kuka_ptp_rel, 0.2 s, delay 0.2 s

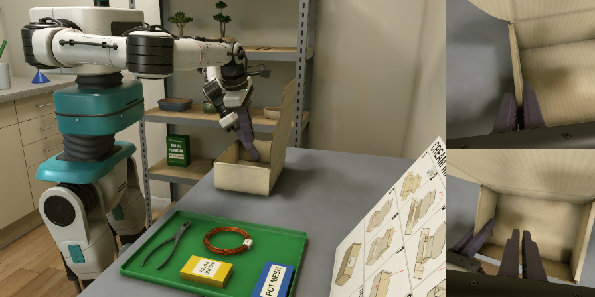R joints 88 22 -93 97 82 -66 84, 489 23 135, 18 30 -94, -10 -94 -32, 6. L joints 64 46 -93 118 29 -69 77, 498 151 32, 57 -7 -82, -13 -99 0, 9. Torso joints 404. Base. Camera 626 -1027 454, -19 93 -32, 98 20 -1

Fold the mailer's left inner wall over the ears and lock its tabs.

R: PTP_REL {A1 -2.43, A2 -5.78, A3 1.85, A4 -12.78, A5 4.79, A6 -0.09, A7 -8.58}
R: GRIP(0.2)
L: PTP_REL {A1 0.46, A2 -3.76, A3 0.43, A4 -3.02, A5 0.78, A6 -0.87, A7 -0.05}
L: GRIP(4.2)
